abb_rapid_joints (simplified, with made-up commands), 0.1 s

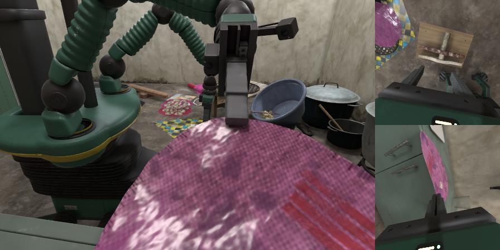R joints -12 28 -38 87 -54 62 9, 484 -554 865, -9 -91 -41, -4 -40 91, 2. L joints 9 41 1 104 -3 38 -16, 475 263 492, -7 1 -100, -17 -98 0, 79. Torso joints 280. Base. Camera 443 -796 972, -5 90 -43, 100 5 -2
T_ROB_R: MoveAbsJ [-12.4,28.0,-38.1,86.9,-54.4,62.3,9.5], v10, fine, tool0;
T_ROB_R: g_MoveTo 1.6;
T_ROB_L: MoveAbsJ [9.1,41.4,1.0,104.1,-3.0,38.2,-15.8], v10, fine, tool0;
T_ROB_L: g_MoveTo 79.2;
Set_torso [279.8];
Set_base [0.0,0.0,0.0];

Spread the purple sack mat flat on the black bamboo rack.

T_ROB_R: MoveAbsJ [-19.9,23.2,-37.6,90.1,-56.9,67.1,10.7], v300, fine, tool0;
T_ROB_R: g_MoveTo 0.0;
